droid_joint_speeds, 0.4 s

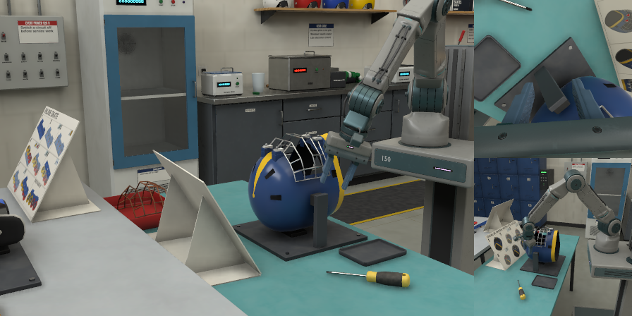R joints -31 39 -23 105 -8 34 -28, 579 57 964, 15 -29 -95, 72 -63 30, 48. Torso joints 596. Base. Camera 1642 933 1331, -63 -75 -22, -77 64 -1

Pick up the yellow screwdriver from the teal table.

[-0.53, 0.49, 0.00, -0.22, -0.50, 0.03, -0.08, 0.56, 0.000, 0.000, 0.000, 0.000]
